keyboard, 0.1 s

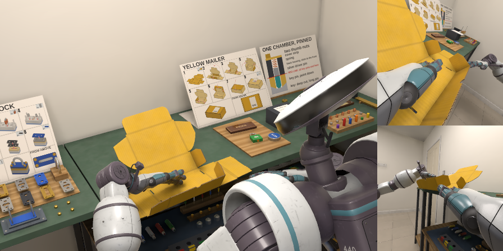R 282 1051 1427, -57 69 -44, -82 -51 25, 35, tips 73 128 92, 38 177 119, 6 189 125. L -88 946 1308, 71 66 -25, -23 -11 -97, 35, tips 73 -128 91, 37 -177 119, 6 -190 126. Base. Camera 1849, -2 45 89, 100 5 0

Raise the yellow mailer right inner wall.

R> a4 r9 w7 x1 L> x4
